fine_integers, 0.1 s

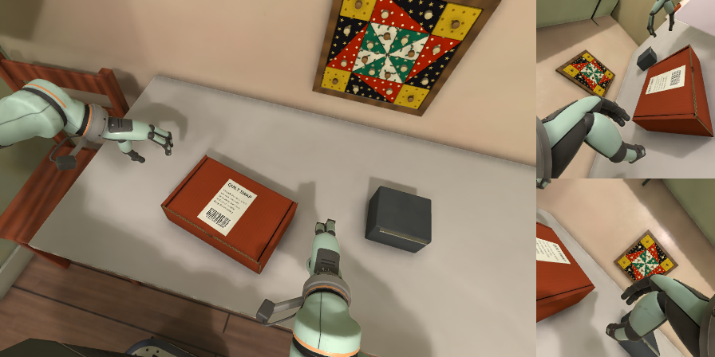R 481 -256 145, 42 6 -90, 90 12 43, 44, tips 13 11 104, 18 67 105, 3 68 105. L 533 121 142, 15 -16 -98, -63 75 -21, 44, tips 13 -11 104, 18 -67 105, 3 -68 105. Base. Camera 262 -219 659, 52 16 -84, 39 -92 6
48074,-25632,14473,18482,21230,4764,4386,1265,1109,10395,1762,6749,10539,332,6762,10534,53344,12116,14235,-10431,28570,-3043,4411,1276,-1088,10424,1756,-6750,10519,336,-6767,10531,0,0,0

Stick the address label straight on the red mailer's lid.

48174,-25630,14436,18501,21206,4744,4375,1285,1120,10398,1756,6739,10542,291,6697,10532,53077,14071,14485,-11224,28358,-2991,4409,1304,-1072,10382,1752,-6758,10516,351,-6814,10524,-11,7,2
